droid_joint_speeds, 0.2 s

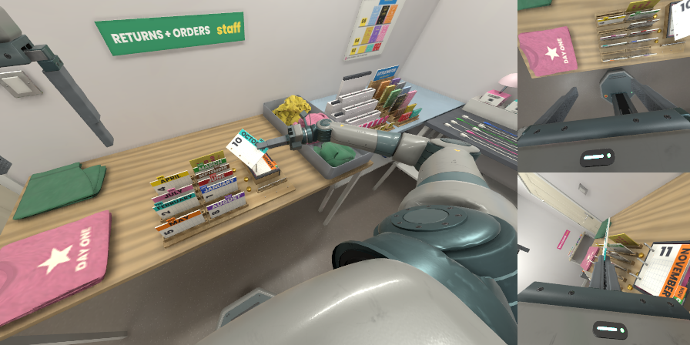R joints 38 71 -52 101 -28 41 -23, 598 -291 1012, 38 89 -24, 32 -37 -87, 2. L joints 122 37 -85 112 -56 102 -100, 461 153 1279, 0 0 -100, 0 -100 0, 128. Torso joints 740. Base. Camera 125 -38 1463, 59 -31 -75, -46 -89 0

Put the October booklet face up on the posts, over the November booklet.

[-0.44, 0.03, 0.20, -0.08, 0.57, -0.23, -0.11, 1.00, 0.00, 0.00, 0.00, 0.00, 0.00, 0.00, 0.00, 0.00, 0.000, 0.000, 0.000, 0.00]
